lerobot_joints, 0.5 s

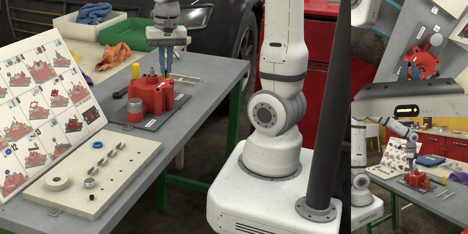R joints 17 -1 123 1 58 -141, 408 -106 125, 0 1 -100, 84 55 1, 8. Torso joints 441. Camera -95 989 558, 35 -83 -44, -92 -40 1
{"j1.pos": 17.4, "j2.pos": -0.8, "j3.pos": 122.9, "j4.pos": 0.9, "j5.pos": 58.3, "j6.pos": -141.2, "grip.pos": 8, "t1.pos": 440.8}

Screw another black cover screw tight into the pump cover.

{"j1.pos": 24.0, "j2.pos": 3.9, "j3.pos": 121.3, "j4.pos": 0.1, "j5.pos": 55.0, "j6.pos": -163.3, "grip.pos": 0, "t1.pos": 440.9}
